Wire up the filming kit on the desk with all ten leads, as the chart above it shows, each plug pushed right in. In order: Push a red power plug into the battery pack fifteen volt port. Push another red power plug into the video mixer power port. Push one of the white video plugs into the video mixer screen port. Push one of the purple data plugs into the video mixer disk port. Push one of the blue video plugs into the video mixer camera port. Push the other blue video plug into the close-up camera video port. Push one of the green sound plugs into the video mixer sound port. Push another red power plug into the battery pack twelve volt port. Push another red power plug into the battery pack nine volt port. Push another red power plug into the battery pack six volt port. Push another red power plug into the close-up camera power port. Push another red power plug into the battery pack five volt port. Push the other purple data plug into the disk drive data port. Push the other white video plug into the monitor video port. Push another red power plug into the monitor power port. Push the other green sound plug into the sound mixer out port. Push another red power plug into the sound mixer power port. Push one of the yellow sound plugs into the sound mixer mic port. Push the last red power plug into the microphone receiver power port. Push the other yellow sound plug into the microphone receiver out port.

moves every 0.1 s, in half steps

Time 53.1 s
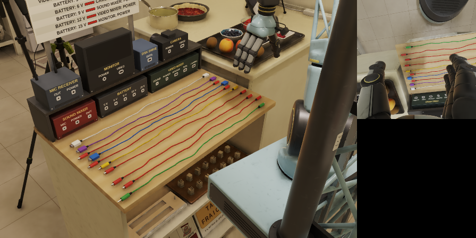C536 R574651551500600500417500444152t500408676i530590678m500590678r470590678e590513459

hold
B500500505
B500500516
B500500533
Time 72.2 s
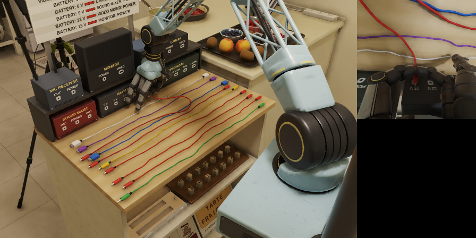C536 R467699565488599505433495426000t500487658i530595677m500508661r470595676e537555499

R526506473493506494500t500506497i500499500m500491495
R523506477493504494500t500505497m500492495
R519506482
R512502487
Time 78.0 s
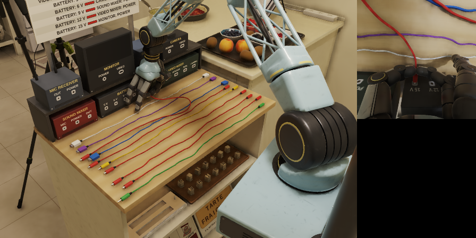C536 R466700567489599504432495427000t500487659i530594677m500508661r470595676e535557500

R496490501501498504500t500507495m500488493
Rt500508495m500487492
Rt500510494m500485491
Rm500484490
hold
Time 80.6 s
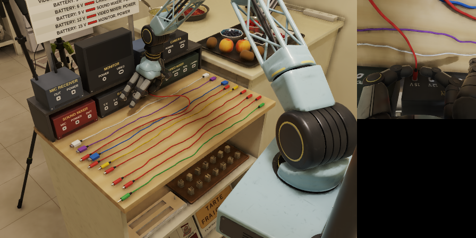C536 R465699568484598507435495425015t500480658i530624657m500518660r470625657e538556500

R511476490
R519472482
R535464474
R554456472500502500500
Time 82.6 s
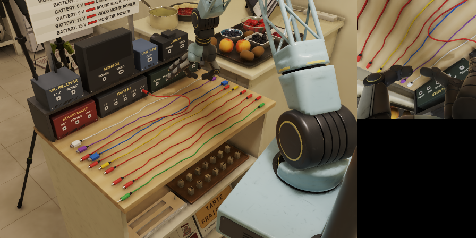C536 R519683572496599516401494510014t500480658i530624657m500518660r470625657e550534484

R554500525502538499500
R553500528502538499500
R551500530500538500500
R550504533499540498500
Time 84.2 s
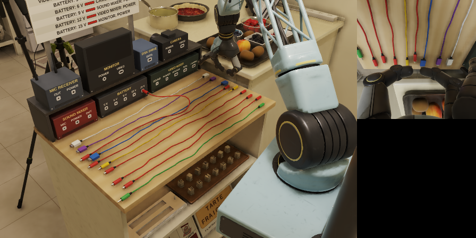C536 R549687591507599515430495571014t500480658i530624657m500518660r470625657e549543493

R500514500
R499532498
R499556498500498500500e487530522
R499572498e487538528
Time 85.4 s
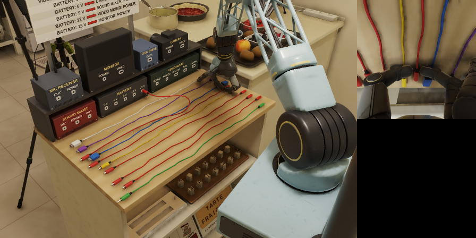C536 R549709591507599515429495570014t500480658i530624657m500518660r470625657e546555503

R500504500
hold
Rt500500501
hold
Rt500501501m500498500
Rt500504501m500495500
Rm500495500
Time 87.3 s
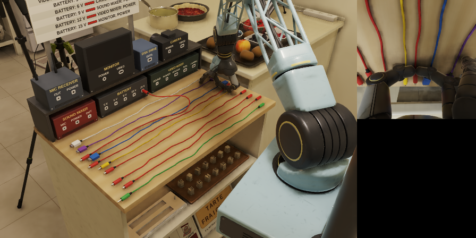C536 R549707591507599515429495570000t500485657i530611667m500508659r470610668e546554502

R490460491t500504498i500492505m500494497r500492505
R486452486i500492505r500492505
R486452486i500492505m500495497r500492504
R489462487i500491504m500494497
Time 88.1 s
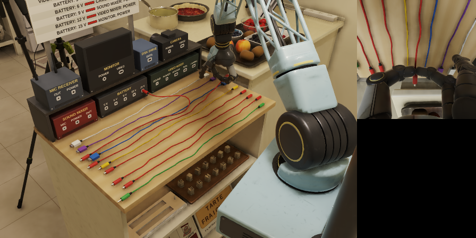C536 R545694587507599515429495570000t500486657i530595676m500507660r470595676e545545494

hold
hold
R499488498500496500500
R501474497500492500500
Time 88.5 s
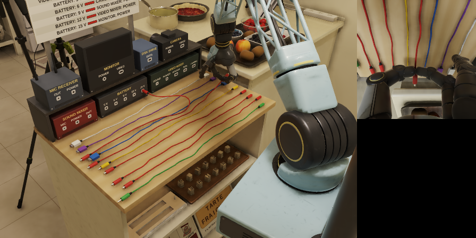C536 R545693587507599515428495569000t500486657i530595676m500507660r470595676e545545494

R501464496500482500500
R500460494498474501500t500504498
R497456492498468501500t500505497m500492495
R497454491498464501500t500506497m500491494
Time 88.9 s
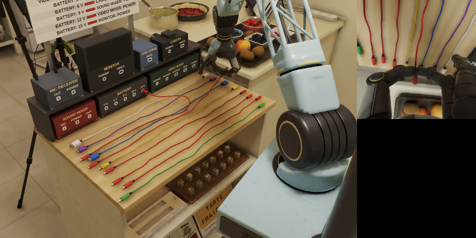C536 R545685586504599515416495554000t500486657i530595676m500507660r470595676e551540490

R490454491498460501500t500507497m500489494
R488456491496460501500t500508496m500488493
R484460491496462501500m500487491
R481464488496462501500t500508495
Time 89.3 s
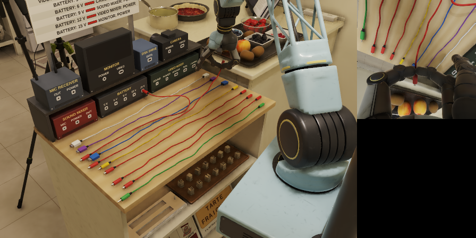C536 R542676584499599514404495528000t500486658i530595676m500507660r470595676e558534486

R474468488498460501500
R471474489498460501500t500509495m500486491
R464484490496460501500
R462490490496462501500
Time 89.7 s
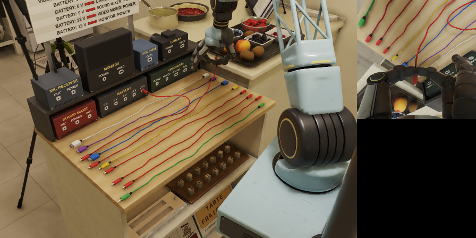C536 R535671581495599512400495500000t500487658i530595676m500508660r470595676e562532484

R461498491498462501500
R459504494498460501500
R460510495498460501500
R461516497498462501500
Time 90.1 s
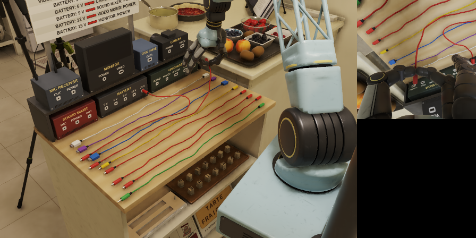C536 R528672580493599509403495475000t500487658i530595676m500508660r470595676e564533486

R460520495498462501500
R458522496497460499500
R460524500497460499500
R460528500498460501500
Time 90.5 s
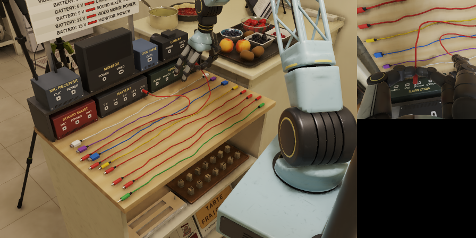C536 R520676579491599505414495449000t500487658i530595676m500508660r470595676e564538491

R460530502498462501500
R456534503498464501500
R440548511500476500500
R430566517
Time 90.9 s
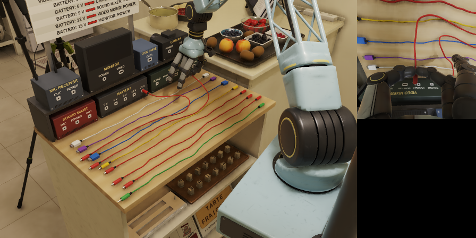C536 R508685580490600502429494430000t500487658i530595676m500508660r470595676e562545498

R435572520t500508496i500499500m500488493r500499501
R451568522502500499500m500486492
R469552520t500509495m500486491
R478540516m500485491
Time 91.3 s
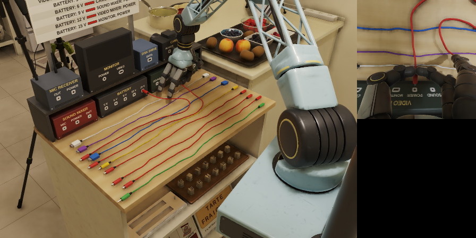C536 R499698585491600502429495429000t500487658i530594676m500508660r470594677e553557505

R486524509i500501500
R492514507t500507497m500489494
R497506503t500504498i500499500m500493496
Ri500499500
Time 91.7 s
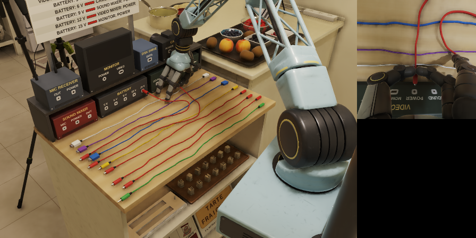C536 R497701586491600502429495429000t500487658i530594677m500508661r470594677e552560507

R500502500t500505497
Ri500501500
hold
hold
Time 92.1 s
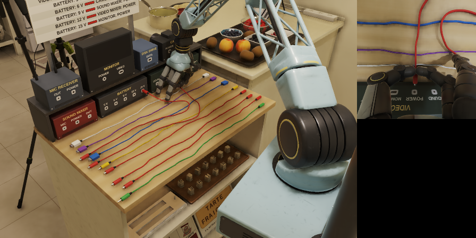C536 R497701586491600502429495429000t500487658i530595676m500508661r470594677e552560507

hold
R494500507
R488500513
R483500517
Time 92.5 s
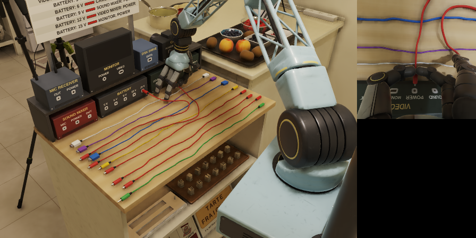C536 R496701588491600502429495430000t500487658i530595676m500508661r470594677e551562508

R483500519
R485500516
R488502513
R489504510
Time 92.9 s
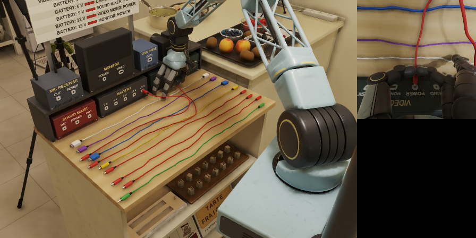C536 R493702591491600502429495430000t500487658i530595676m500508661r470594677e549565509

R491504510
R492504507
R494502507
R495498504501498502500
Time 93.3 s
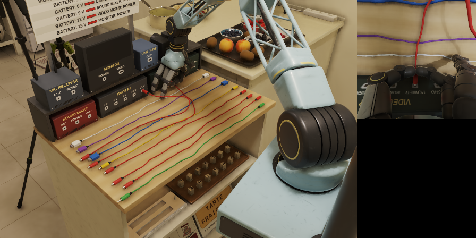C536 R491702592491600502429495429000t500487658i530595676m500508661r470594677e548567510

R499494503503496501500
R499492503503496503500m500491495
R496490501503498503500t500506497m500489494
R496488501503498503500t500507496m500488493
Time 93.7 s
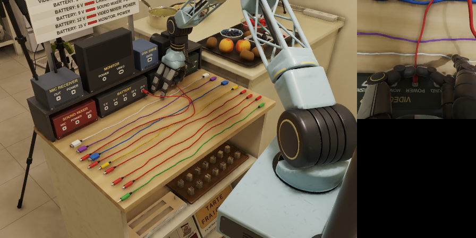C536 R491701592489599504431495428000t500487658i530595676m500508661r470594677e549566510

R496486501503496503500t500509495m500487492
Rt500510494m500485490
R497492503m500484490
hold
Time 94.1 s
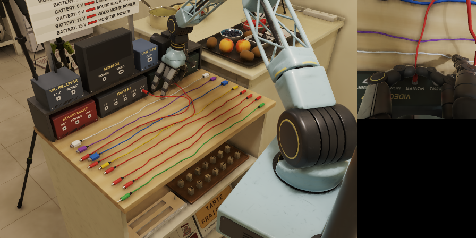C536 R491700592488599504432495427000t500486659i530595676m500508661r470594677e550565510

hold
hold
R491492505504498505500
R488488509507494506500
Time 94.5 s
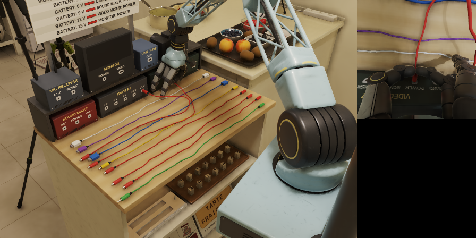C536 R491700592487599505432495426000t500486659i530595676m500507661r470594677e551565510

R486486514507494506500
R484488514
R487494511
hold
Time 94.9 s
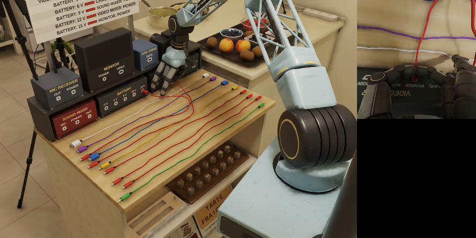C536 R491699593485599506434495425000t500486659i530595676m500508661r470594677e552565510

hold
hold
R491494505
R496494499t500511493r500501499
R497494499t500507495i500508496m500490493r500508496
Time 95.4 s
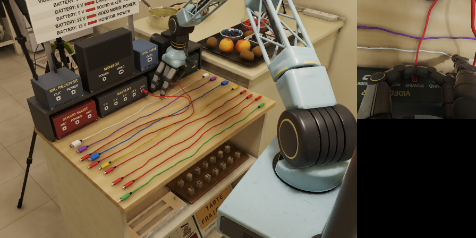C536 R490699593485599506434495425000t500486659i530595676m500508661r470594677e552564510

Rt500500498i500519490m500501497r500519489
Rt500495498i500522486m500509498r500520488
R499494503t500494498i500520486m500510499r500516489
R499496503t500494500i500511491m500509501r500513491
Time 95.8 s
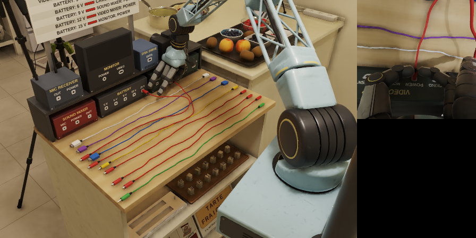C536 R490699593485599507434495425010t500482657i530617663m500516659r470616663e552563509

Rt500495500i500509492m500504501r500509493
Rt500498500r500506495
R499498498t500500501i500503497
R503492497t500501501i500505496r500505496
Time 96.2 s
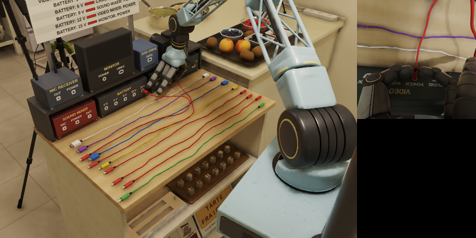C536 R490698593485599507435495425015t500479658i530621660m500518660r470621660e552563509

R505482496t500501500
R512476491i500503497r500503497
R515472484
R527464475
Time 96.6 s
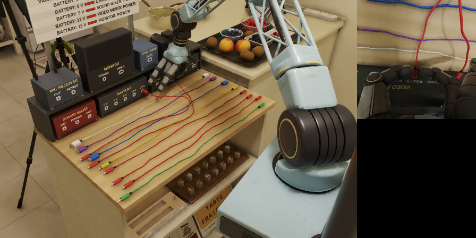C536 R492694592484599507435495425015t500480658i530625657m500518660r470625657e554559507

R542458470
R566460472498502501500
R585470475498504501500
R597480486498504501500
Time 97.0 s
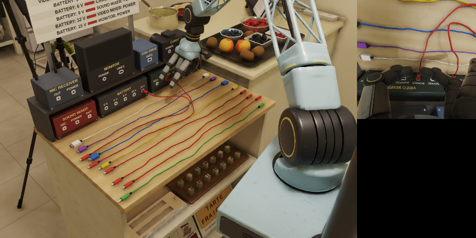C536 R507686586484598508433495426014t500480658i530625657m500518660r470625657e563549501

R600488493498504501500
R600496500498506501500e551484488
R603502501497506499500
R602504505
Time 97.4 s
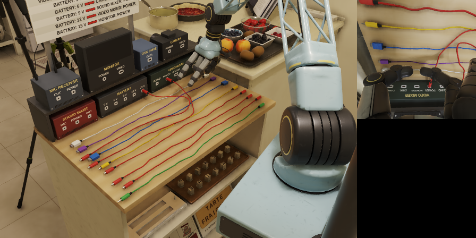C536 R527686586484599507431494428014t500480658i530625657m500518660r470625657e574545499

R600506510499504498500
R586514515498504501500
R568518518498504501500
R545522518
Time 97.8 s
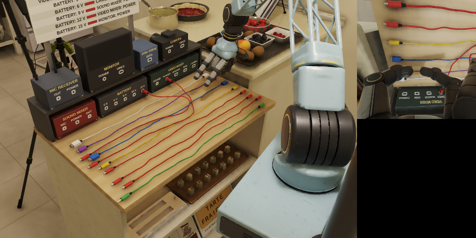C536 R543688589484599507429493430014t500480658i530625657m500518660r470625657e584547500

R527524516
R509520512
R503512509
R500504506
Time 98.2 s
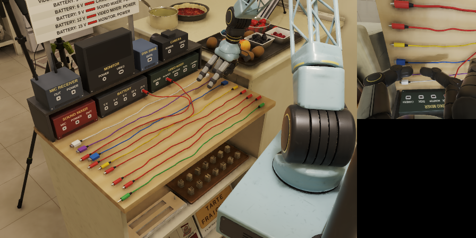C536 R546692592484599507429493430014t500480658i530625657m500518660r470625657e586550502

R499502503
R498500501
R497500499
hold
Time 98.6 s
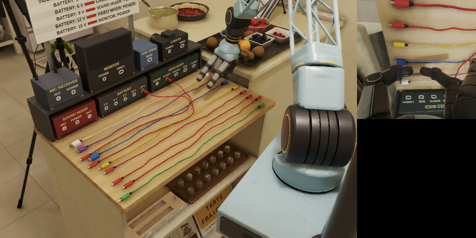C536 R546692592485599507429494430014t500480658i530625657m500518660r470625657e585551502

hold
R490510508
R478522521
R464546535
R458560543
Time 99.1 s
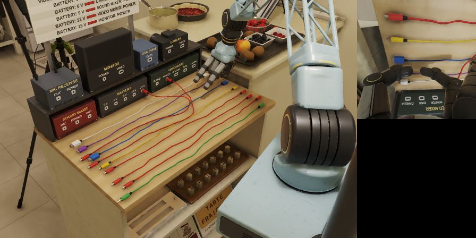C536 R542697596484599506429493430014t500480658i530625657m500518660r470625657e583556506

R466562536
R479548523
R491532510
R498522501
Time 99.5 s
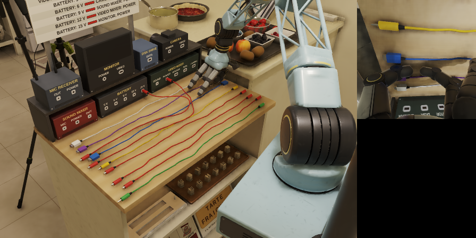C536 R537707601485599506429493430014t500480658i530625657m500518660r470625657e579565513

R509512490
R523504477
R531502467
R530502466t500499501
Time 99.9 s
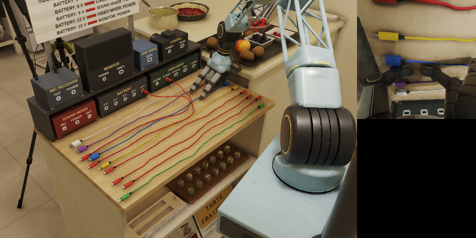C536 R540709597485599507429494430014t500481657i530625657m500518660r470625657e581563511

R531502467
R528500471t500499502
R515488484
R501474497
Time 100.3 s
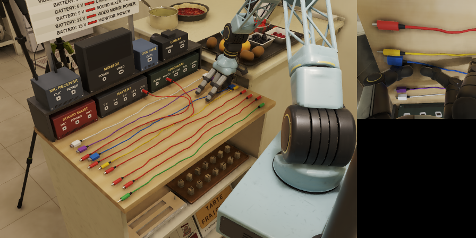C536 R545708592485599507429494430014t500480658i530625657m500518660r470625657e585559509

R497454503
R499442503t500500499
R503438497
R506448493
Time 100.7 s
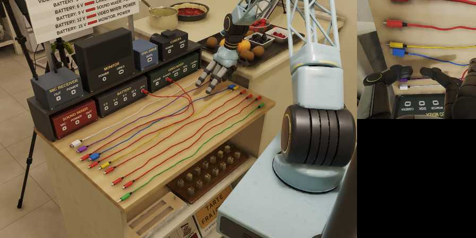C536 R545699593485599507429494430015t500480658i530625657m500518660r470625657e585554505

R504468494
R501488497
hold
hold
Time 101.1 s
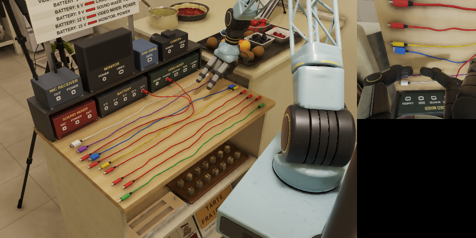C536 R546693592485599507429494430015t500480658i530625657m500518660r470625657e586551503

R499488503
R492476507
R480470520
R467476533
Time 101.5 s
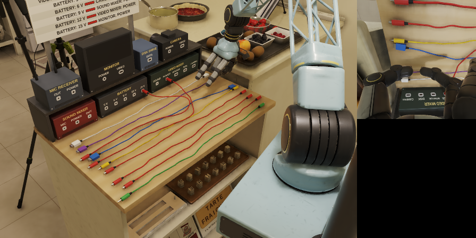C536 R544689593484599507429494430015t500480658i530625657m500518660r470625657e585550502

R459490545
R459504545
R469514533
R480520520
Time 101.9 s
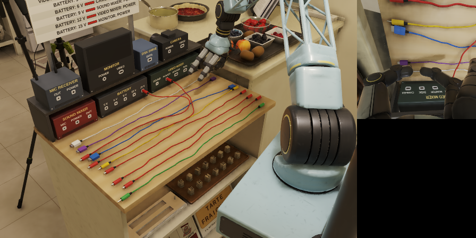C536 R536689602485599506429493430015t500480658i530625657m500518660r470625657e580556507

R490516512
R494512507
R497506503
R498502501
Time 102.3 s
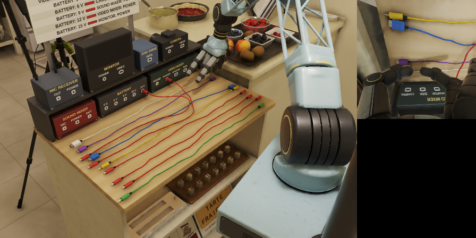C536 R535692603485599506429493430015t500480658i530625657m500518660r470625657e579559509

hold
hold
hold
R488508502
R472522506
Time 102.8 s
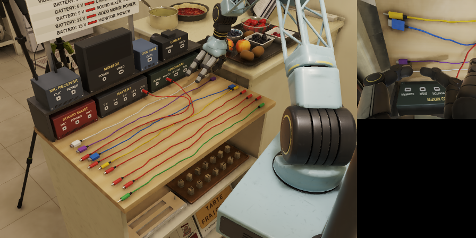C536 R534692604485599507429494430015t500480658i530625657m500518660r470625657e578559509

R452544509
R442560511
R451560507
R472550504
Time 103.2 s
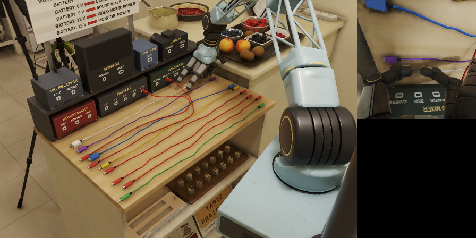C536 R525702605484599506429493430015t500480658i530625657m500518660r470625657e571568514

R490532502
R497522499
R509514488r500499501
R521506475r500498502
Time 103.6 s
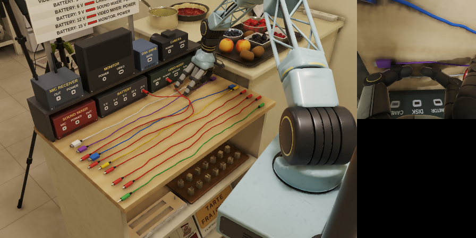C536 R523708605484599506429493430014t500480657i530625657m500518660r470626655e571571516

R529500468
R528498471t500500501r500498502
R514488486
R499476504
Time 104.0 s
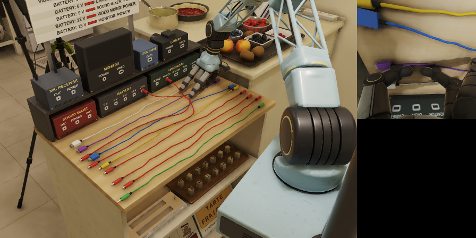C536 R528708600484599507429494430015t500480658i530625657m500518660r470624657e574566513

R490470531r500500499e484502502
R490474548e483518511
R496492553r500501499
R506512545
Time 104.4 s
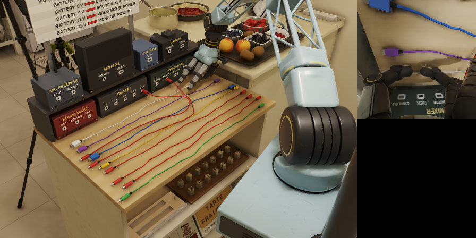C536 R526703607484599507429494430015t500480658i530625657m500518660r470624657e572569515

R506522528
R502526510
R498520501
R502512495
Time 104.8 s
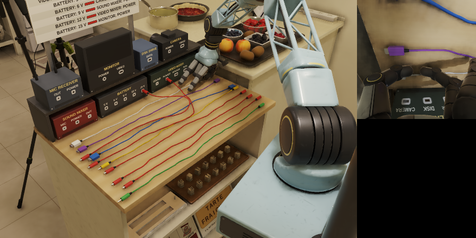C536 R527708611484599506429493430015t500480658i530625657m500518660r470625657e571575518

R514504486
R526502473
R532502465
R533502462
